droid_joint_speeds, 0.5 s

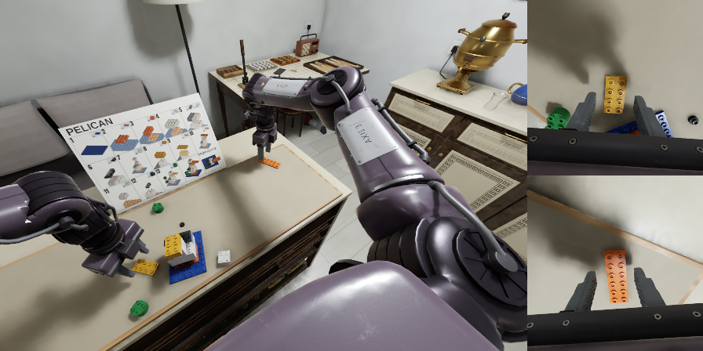R joints 101 31 -132 46 -69 32 -99, 626 -391 58, 0 0 -100, 46 -89 0, 50. L joints 112 29 -123 107 -63 12 29, 457 128 57, 0 0 -100, 70 -71 0, 50. Torso joints 711. Base. Camera 123 -46 581, 56 -38 -73, -56 -83 0

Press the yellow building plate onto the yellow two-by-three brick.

[0.00, 0.00, 0.00, 0.00, 0.00, 0.00, 0.00, 0.55, -0.11, -0.03, -0.05, -0.06, 0.08, -0.09, -0.02, 0.55, -0.001, 0.000, 0.000, 0.000]
